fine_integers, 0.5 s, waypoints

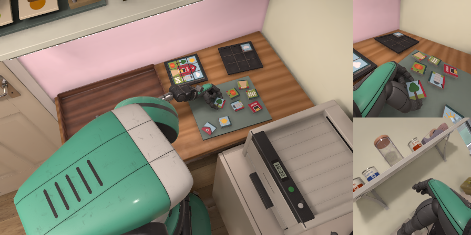R 518 -148 378, 60 78 -15, 79 -56 26, 96, tips 15 -12 123, 21 106 124, 4 106 125, -13 107 122, -28 104 102. L 291 502 23, 63 -32 -71, -45 -89 0, 30, tips 15 -14 125, 15 -74 126, 6 -43 74, -10 -40 66, -21 -39 59. Base. Camera 152 -181 1096, -4 50 -87, 100 -4 -7
51752,-14836,37850,-17491,-11710,-17216,9600,1498,-1205,12306,2111,10565,12424,397,10632,12532,-1253,10668,12163,-2813,10436,10222,29077,50175,2251,26792,-6310,11005,2995,1460,-1361,12481,1508,-7366,12585,613,-4347,7379,-977,-4043,6617,-2099,-3943,5935,0,0,0

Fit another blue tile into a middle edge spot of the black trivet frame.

51754,-14833,37847,-17491,-11708,-17215,9600,1492,-1200,12307,2112,10562,12425,393,10631,12533,-1256,10666,12164,-2815,10434,10224,29092,50179,3353,26792,-6310,11004,1372,1574,-2839,12225,1628,-5939,12258,617,-4352,6934,-974,-4043,6143,-2099,-3943,5635,2,-8,-1
